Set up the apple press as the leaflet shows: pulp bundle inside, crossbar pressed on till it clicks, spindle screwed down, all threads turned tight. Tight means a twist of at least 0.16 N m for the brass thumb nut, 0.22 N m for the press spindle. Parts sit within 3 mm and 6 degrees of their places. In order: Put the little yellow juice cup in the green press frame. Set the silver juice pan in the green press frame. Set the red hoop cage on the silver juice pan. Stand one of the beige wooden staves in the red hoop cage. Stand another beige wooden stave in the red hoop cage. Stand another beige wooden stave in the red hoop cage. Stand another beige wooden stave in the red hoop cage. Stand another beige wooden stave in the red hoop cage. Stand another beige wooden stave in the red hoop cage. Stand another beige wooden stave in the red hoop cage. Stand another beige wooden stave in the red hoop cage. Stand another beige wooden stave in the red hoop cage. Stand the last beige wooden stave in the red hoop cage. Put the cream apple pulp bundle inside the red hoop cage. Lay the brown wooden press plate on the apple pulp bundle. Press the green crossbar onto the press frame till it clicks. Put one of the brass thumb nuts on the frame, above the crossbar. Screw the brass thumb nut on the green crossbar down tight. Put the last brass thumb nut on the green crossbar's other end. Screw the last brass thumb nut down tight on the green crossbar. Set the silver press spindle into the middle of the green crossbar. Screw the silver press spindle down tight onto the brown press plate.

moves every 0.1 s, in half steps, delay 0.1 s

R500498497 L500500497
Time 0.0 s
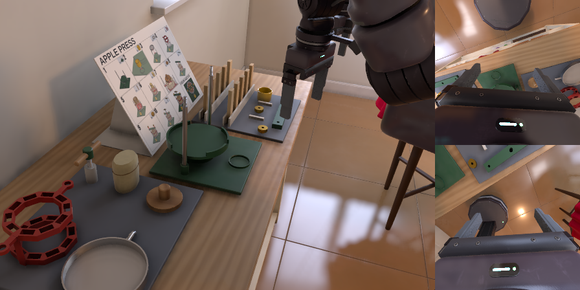C534 R586606525500600500566500575110e652500513 L549599437500600500434500425110e520488380

hold
L501498504503494497500
L500498514506486495500e480516499
L496500523509480492500e468528498
L493502531512470489500e459536494
L486504538512460486500e454546491
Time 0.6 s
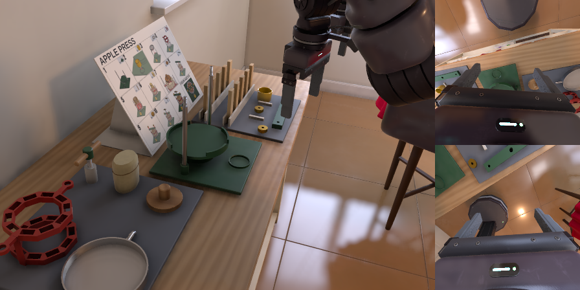C534 R586606525500600500566500575110e652500513 L549599441504600504442505419110e516491379

L476506542515452483500e448558486
L465510541513444482500e445568480
L452518537511434479500e446576477
L437528529508426479500e449584469
L423540517505422479500e456590462
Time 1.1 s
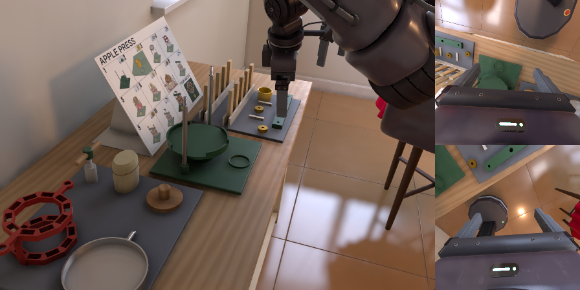C534 R586606525500600500566500575110e652500513 L541602453514597519491521403110e502508374

L412554500499418479500e463592455
L403566478494414481500e473590451
L400578457489414486500e482586446
L400588435486414488500e492582442
L407592415482416490500e501570439
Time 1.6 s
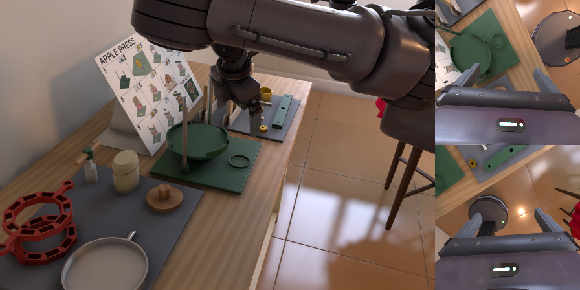C534 R586606525500600500566500575110e652500513 L515619451512595528567513427110e493532361

L417592397479422492500e508558441
L430586387479430495500e510548447
L443578384479438498500e516538452
L455566388477446499500e515532461
L469552400479456501500e514524468
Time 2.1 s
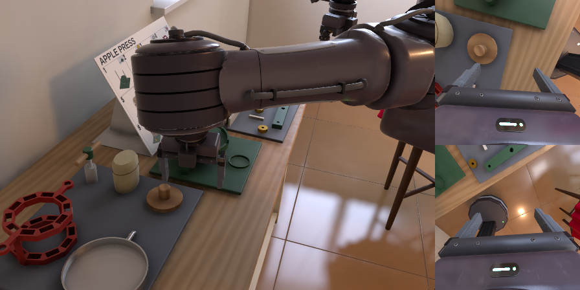C534 R586606525500600500566500575110e652500513 L493644422503599514599498489110e496548344

L479538419483466502500e511514476
L488526440489478502500e507510488
L494512467493488501500
L499502487
hold
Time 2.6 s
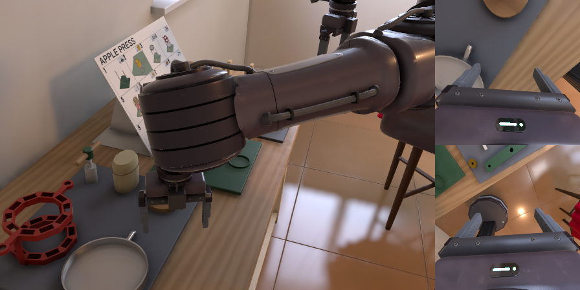C534 R586606525500600500566500575110e652500513 L487654402500600500598500518110e499552337

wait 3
L503498500
hold
L503496500
hold
hold
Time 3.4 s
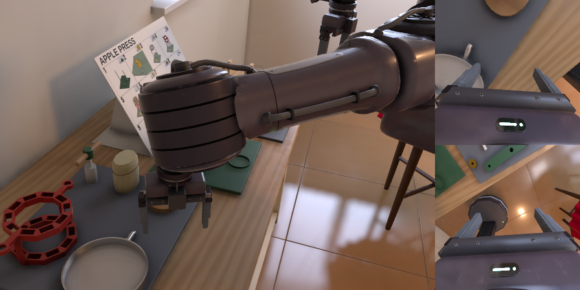C534 R586606525500600500566500575110e652500513 L488654402500600500598500518110e499552337

hold
B503498502
B512492509
L501500501 B524485519
B535478527
B540475530
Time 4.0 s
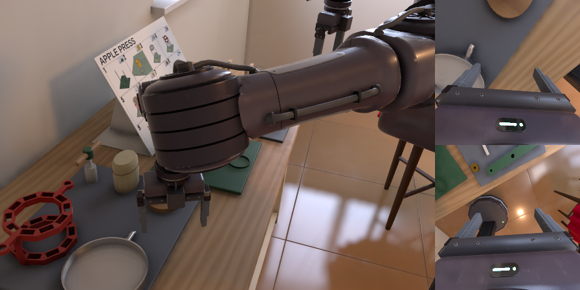C534 R581605529500600500563500577110e646500520 L486653403500600500598500521110e499552340

B540475530
B535478527
B525484520
B513492510
hold
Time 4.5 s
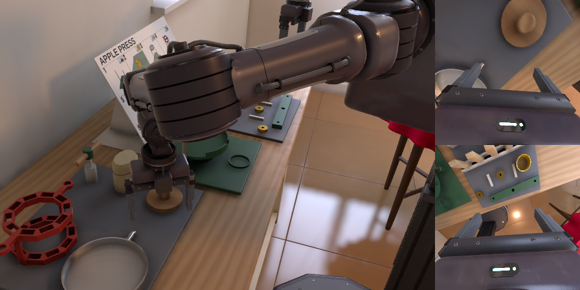C534 R560607549500600499555500583110e627500544 L479654414500600499595500531110e499552350

hold
hold
hold
hold
hold
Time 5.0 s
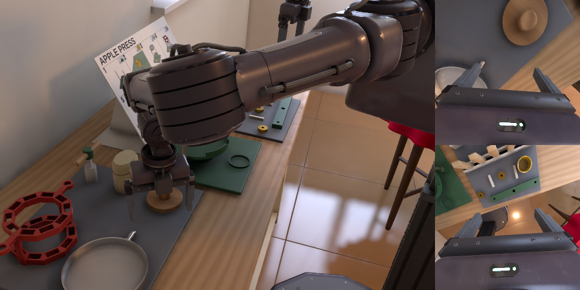C534 R559606547500600500555500584110e626500545 L479654413500600500595500532110e499552350

hold
hold
hold
hold
R501500501
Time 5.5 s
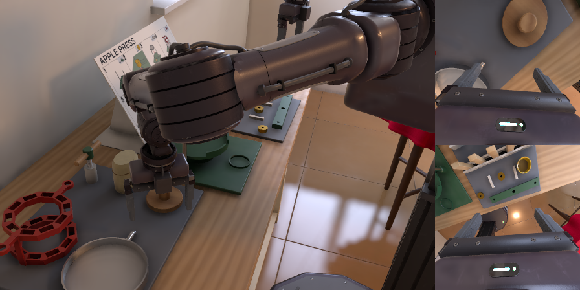C534 R559606548500600500555500584110e626500545 L479654413500600500595500532110e499552350

R503498506500502500500
R507494513501504501500
R511490523501506504500
R515488530503510506500
R519488537503512506500e523500498
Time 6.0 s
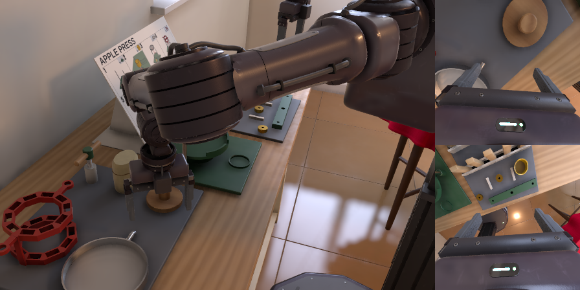C534 R560605551499600500557500582110e628500545 L479654413500600500595500532110e499552350

R523486545503514506500
R527486549504516507500
R531486553504518507500
R535486555503520509500e541512497
R541490555501522510500e545514496
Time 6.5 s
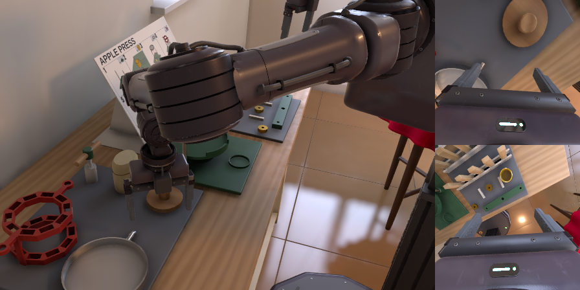C534 R566601564493600504568502573110e639502545 L479654413500600500595500532110e499552350

R544494552498522510500
R545502548498522510500
R547510544498522510500
R546516537495520510500e545544501
R541524530493518510500e542552504
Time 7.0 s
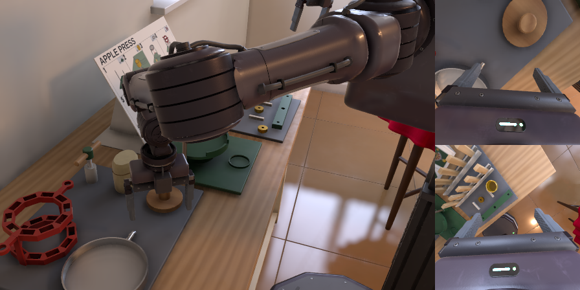C534 R578601578484599505582511557110e654510544 L479654413500600500595500532110e499551350

R535532520490516510500e537558507
R527540511490514510500e529562508
R517548503488510508500e524566511
R506552495486506508500e514570515
R493554484486502508500e502574517
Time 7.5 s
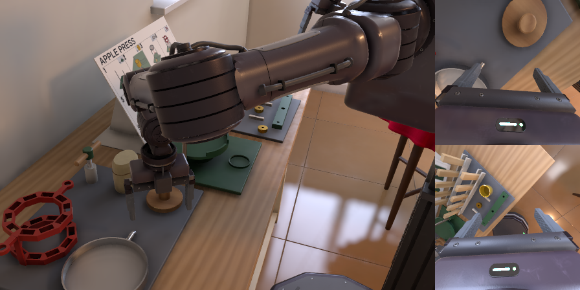C534 R586612584475597498587524543110e664526546 L479654413500600500595500532110e499552350

R484556477487500507500e497574517
R473554471489496505500e485566519
R461550468489490502500e472560523
R456548465490488501500e464558526
R453544465492486500500e458554523
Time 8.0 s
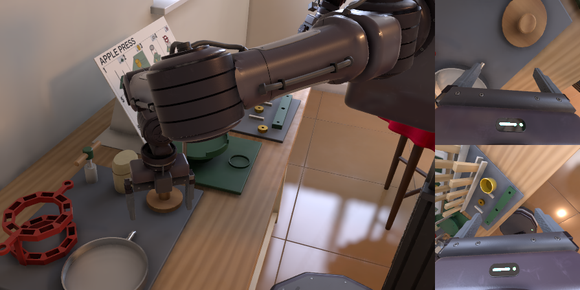C534 R579627578470594485584534542110e662544550 L479654413500600500595500532110e499552350

R452534466496482498500e451542524
R449524466499480499500e445530524
R450518470502480496500e441520522
R455514476504478493500e437510521
R458510482506478495500e434504521
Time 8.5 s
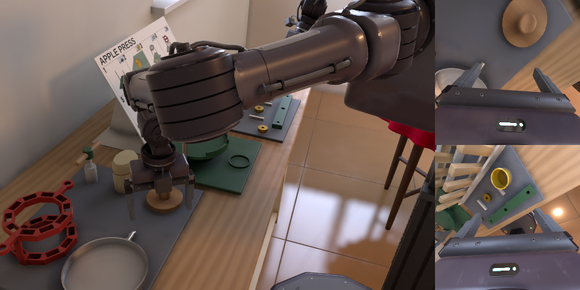C534 R565637569475594476577534554110e649554556 L479654413500600500595500532110e499552350

R462504489507478493500e436496516
R468498495512478492500e437490515
R472494502514480492500e446484510
R476490506514484492500e446480510
R480486511513484493500e453476506
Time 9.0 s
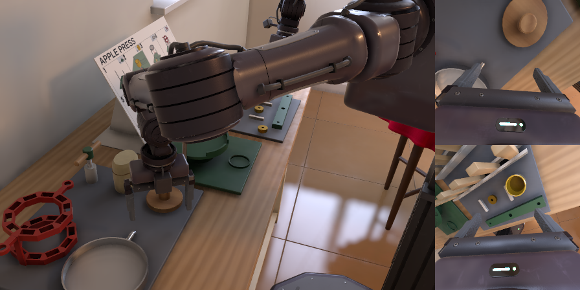C534 R555638567487597480566523572110e633552560 L479654413500600500595500532110e499552350

R484484515514484492500e453476506
R487482518514488492500e457476504
R490480518513490493500e463476499
R492482518511492495500e469478499
R494484517511492495500e475482499
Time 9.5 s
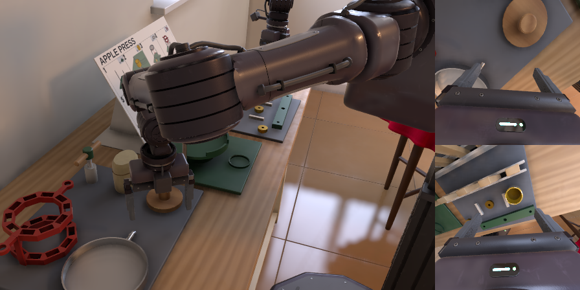C534 R550633572496600492557509582110e623545561 L479654413500600500595500532110e499552350

R497486514510494496500e476484498
R500488511507496496500
R500490506
R500496503501498499500
R501498501
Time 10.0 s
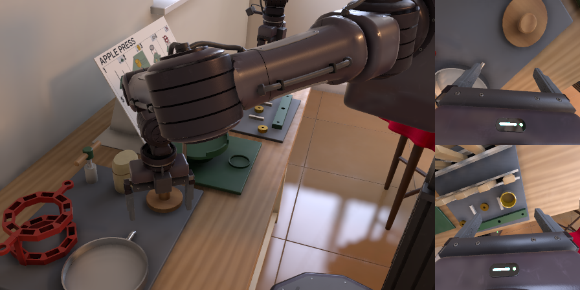C534 R549630575500600499553501585110e618541561 L479654413500600500595500532110e499552350

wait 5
R503498497
hold
hold
R501504499501500501460
R501512499501496501460e490494498
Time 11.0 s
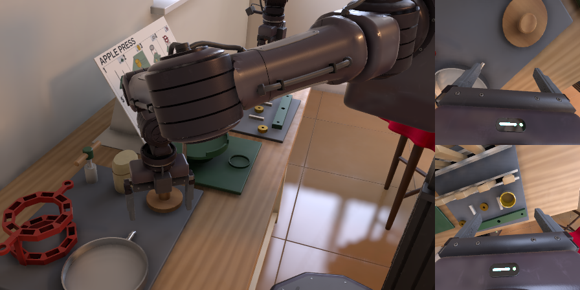C534 R549630575500600500552500585110e618541561 L479654413500600500595500532110e499552350

R504530499500490500460
R501546499500486500500
R501562499500484500463
R501568499500480500500
R503562500501482501500
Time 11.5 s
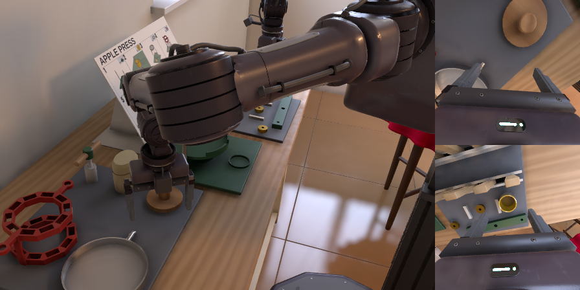C534 R549640575500600500543500590076e616543561 L479654413500600500595500532110e499552350

R501548499501488501500
R503528497500494500500
R503514497
hold
R500500500501500501500
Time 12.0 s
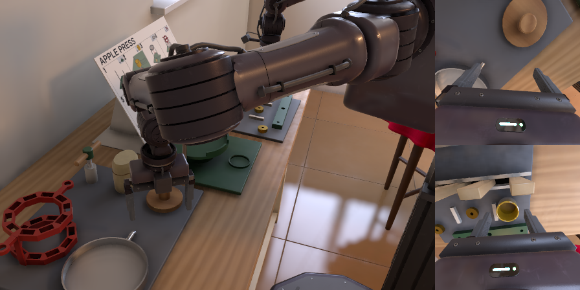C534 R549652575500600500534500594067e613548561 L479654413500600500595500532110e499552350

hold
hold
R504508499
R504518499
R504520499499500499500
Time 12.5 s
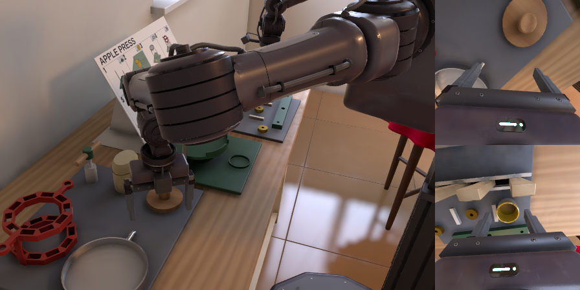C534 R549653575500600500534500594067e613548561 L479654413500600500595500532110e499552350

R504518499
hold
R501502499
R501498499500500500480
hold
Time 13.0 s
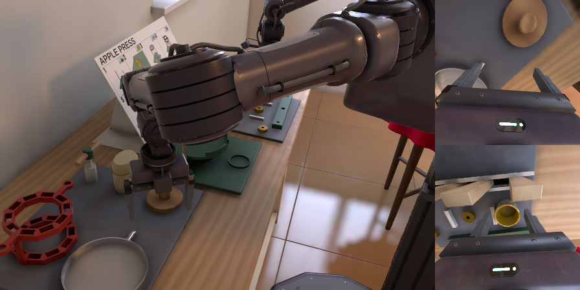C534 R549657575501600500534500594067e612550560 L479654413500600500595500532110e499552350

hold
hold
hold
hold
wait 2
R501498499501500501495
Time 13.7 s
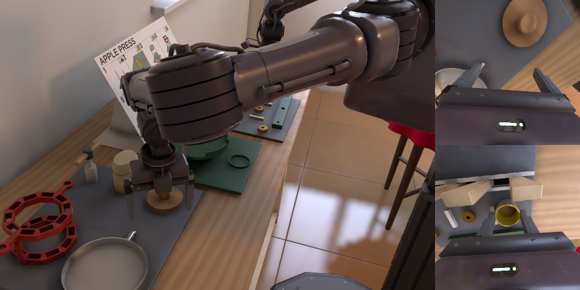C534 R549657575501600500534500594051e612550560 L479654413500600500595500532110e499552350

R501490499e493492501
R502480496
R498464483500496500500
R493452463500494500500
R485454434500490500500
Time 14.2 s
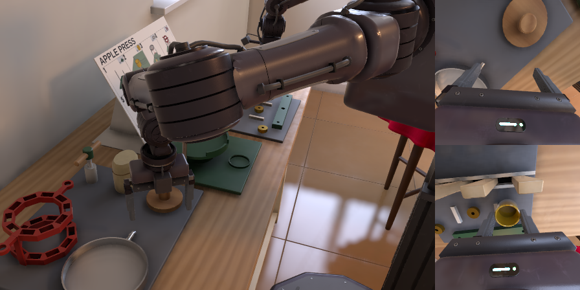C534 R549651573500600500532500595051e613548561 L479654413500600500595500532110e499551350

R479462413499484499500
R475470403499482499500e472488496
R475476400500482500500e463488493
R475480397500482500500e461494493
R475482397499482501500e449494487
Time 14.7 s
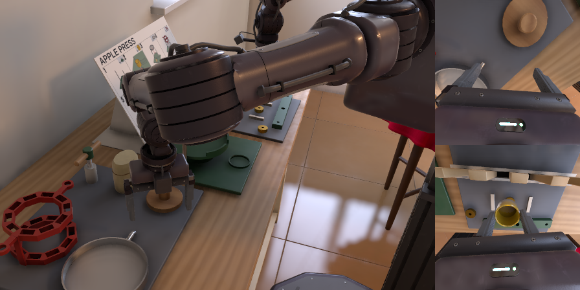C534 R542643548500600501518499598051e610544560 L479654413500600500595500532110e499552350

R478486397499482499500
R475486397500482500500
R475490397499480501500
R475492397499480501500
R475492397500482500500e428498467
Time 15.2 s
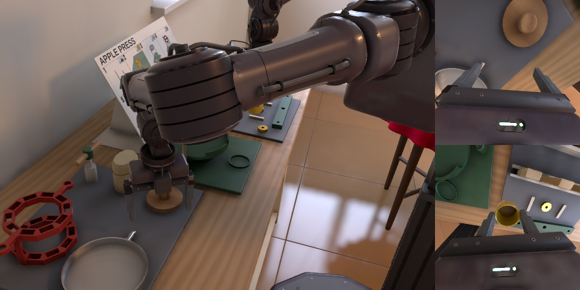C534 R534639519500600500499500600051e595543556 L478654413500600500595500532110e499552350

R476494396500482500500e422498455
R476498396499482501500e424492448
R476502399499482499500e424486442
R476506402500482500500e426498433
R479518407499482501500e437512436
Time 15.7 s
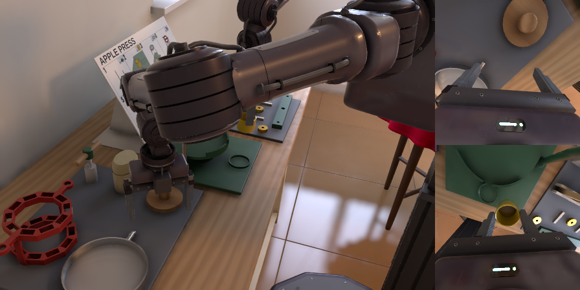C534 R527639490501600500482500598051e574541543 L478653413500600500595500532110e499551350

R487538436499488501500
R493552469499494501500
R500552492
R501538499e495536491
R503522500
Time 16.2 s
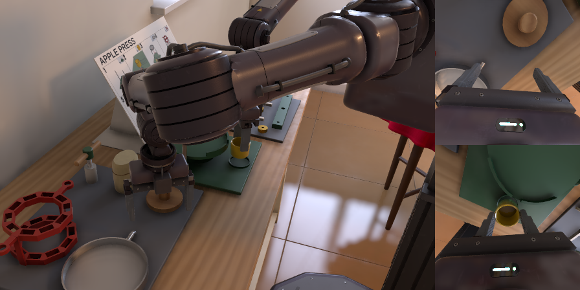C534 R524651478501600500474500597051e563548532 L478654413500600500595500532110e499551350

R503510500
hold
R503500500
hold
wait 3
R503498503
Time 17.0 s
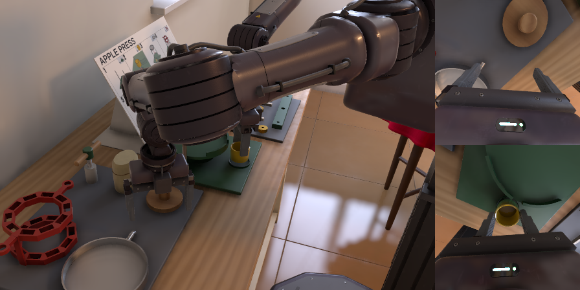C534 R524653478500600500474500597051e563551531 L478654413500600500595500532110e499552350

hold
hold
hold
R503502500
R503506500501500499500
R504510499
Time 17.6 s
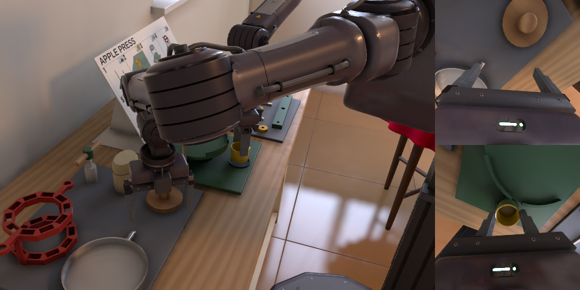C534 R524654478500600500474500597051e563552532 L479654413500600500595500532110e499552350

R504512499
R504512502
R504508502
R503504500
hold
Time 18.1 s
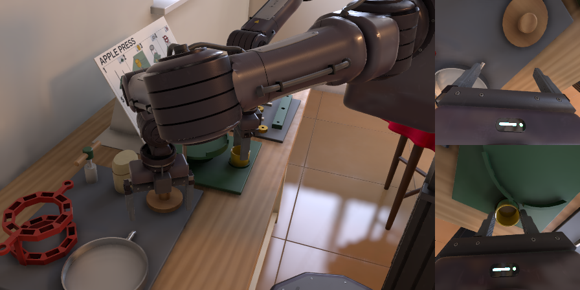C534 R524657478501600500474500597051e563553531 L479654413500600500595500532110e499552350

hold
R503498500
hold
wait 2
R501500501500500500513
hold
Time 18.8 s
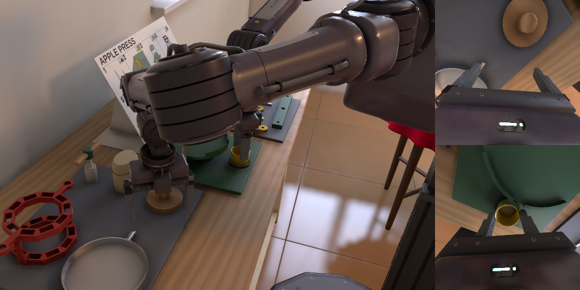C534 R524657478501600500474500597051e563553531 L479654413500600500595500532110e499552350

hold
hold
R503498500
hold
R503496500
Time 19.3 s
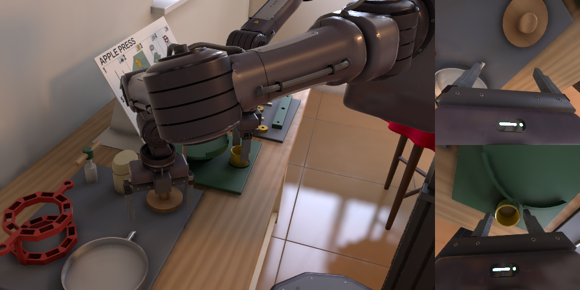C534 R524657478501600500474500597064e563554531 L478654413500600500595500532110e499552350

R503492500
R503478503500500500460
R505458509500498500500
R510446526500494500500
R521450554500488500500
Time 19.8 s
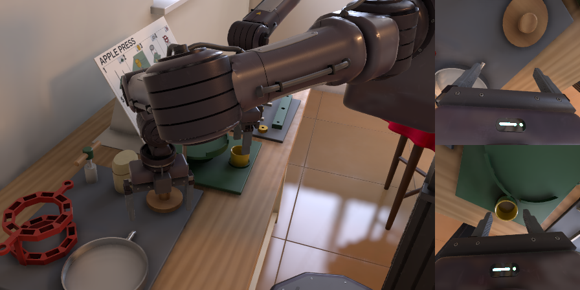C534 R524650480501600500473500596056e564551532 L478654413500600500595500532110e499552350

R530462579500482500500
R532474593499480501500e560464556
R534482594500480500500
R534486594500478500500
R535490596500478500500
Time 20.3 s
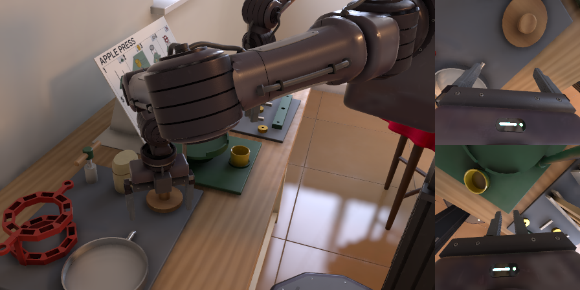C534 R532642503501600500456500590024e578541547 L479654413500600500595500532110e499552350

R535494596500480500500
R535498596500480500500e567486530
R534500597500478500500e564486525
R534504594500478500500e560494520
R534508594500480500500e552496514
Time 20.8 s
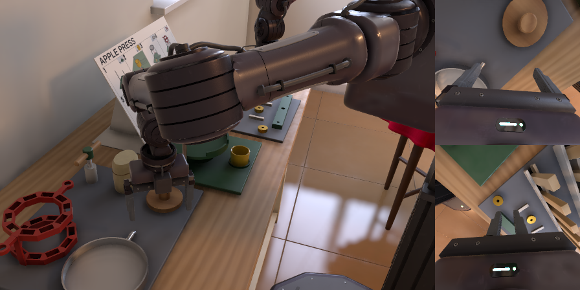C534 R541641530500600500439500579024e599537557 L479654413500600500595500532110e499552350

R531514589501480501500e542498510
R527522576503482500500e529510508
R521524554501488499500e520520506
R512520527500494500500e513524505
R504512510e506518503
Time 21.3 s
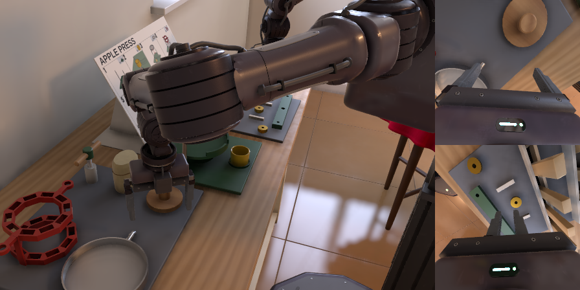C534 R548647550501600500427501569024e611539560 L479654413500600500595500532110e499552350

hold
R501502499
hold
hold
R501494499 L503496500
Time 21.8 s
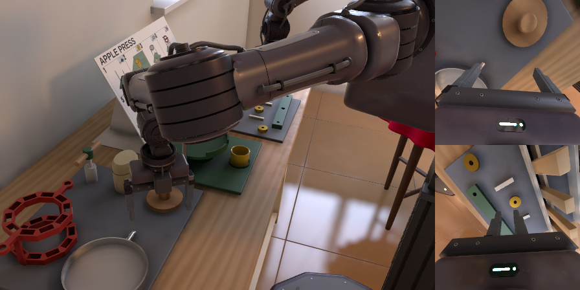C534 R548648550500600500427500568024e612541560 L479654413500600500595500532110e499552350

R501484499e494488500 L503486500e497490503
R503470500e494472500 L501470499e497472506
R503458500e494458500 L501456499e497458506
R503450500e496454498 L501448499e497452506
R501448499e497456500 L503448500e497456503
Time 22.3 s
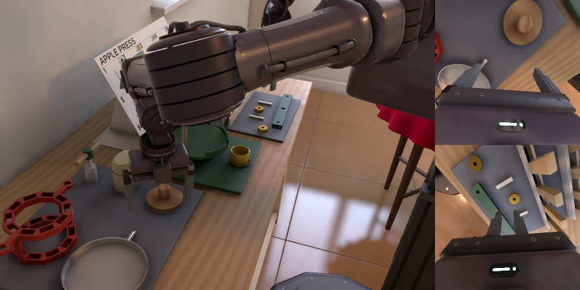C534 R548640550500600500427500568024e612535560 L479646413500600500595500532110e499546350

R501454499e496460498 L503454500e498462504
R501460499e494462500 L501460499e498464504
R503458500e494460500 L501458499e497460506
R503460500e493458498 L501460499e497458506
R503472500e490466498 L501472499e496462507
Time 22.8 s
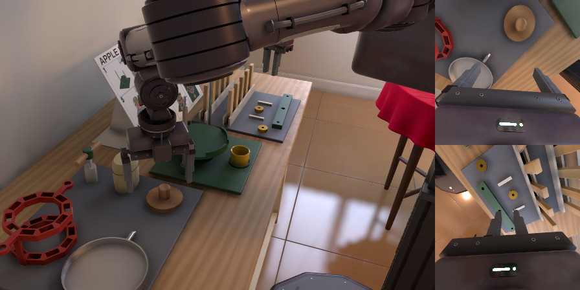C534 R548628550500600500427500568024e612523560 L479634413500600500595500532110e499534350

R501488499 L501488499
hold
hold
hold
hold
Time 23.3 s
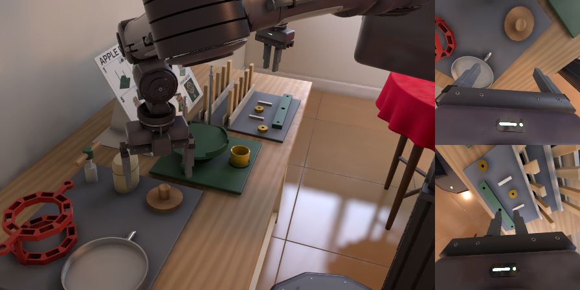C534 R548626550500600500427500568024e612519560 L478631413500600500595500532110e499529350

L503490497500498500460
L497486491500496500460
L488488476500488500460
L479492457500478500460
L474502443500472500460
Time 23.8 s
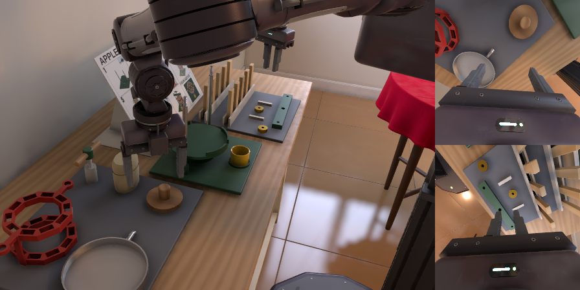C534 R548625550500600500427500568024e612519560 L476629410500600500592500538083e501528348

L470512435500468500460
L467518432500466500460
R503498500 L465520434500466500472
L467522435500466500500
L467524435500466503500
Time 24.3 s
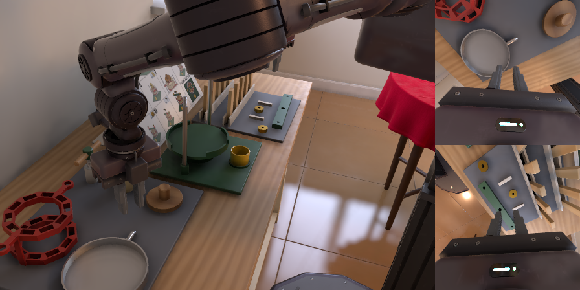C534 R548625550500600500427500568024e612519560 L467634392501600500576499565022e506528341

L468528434499466501500
L467532432500468500500
L467534435501468501500
L468536434499466501500
L469540438499468501500
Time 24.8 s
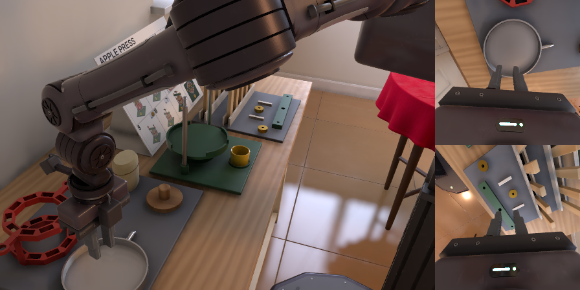C534 R548625550500600500427500568024e612519560 L457643373500600500551500586022e508530340

L472542444499470501500
L479542457500478500500
L487538471501486501500e479516525
L495526486500492503500
L500512497
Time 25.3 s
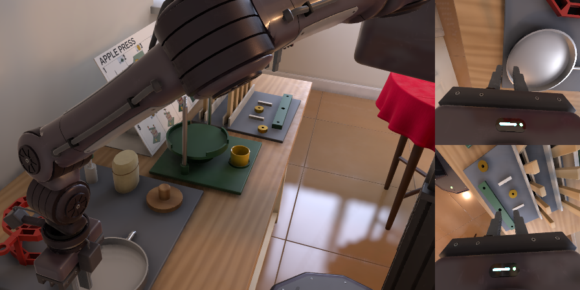C534 R548625550500600500427500568024e612519560 L450655361500600500531500595022e504534345

L504506502
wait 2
L503496500
hold
L503500500500498500500
L506504500
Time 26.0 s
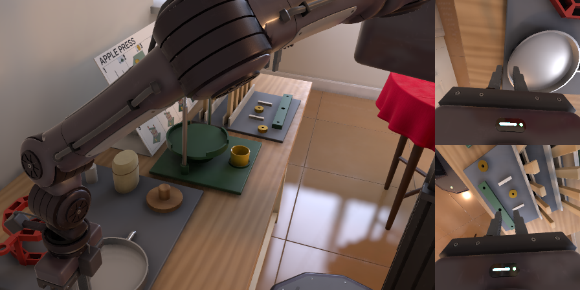C534 R548625550500600500427500568024e612519560 L450656361500600500531500595022e504535345

L507510502500496500500
L508516500
L506518500500498500500
L503514500500498500500
L503506500
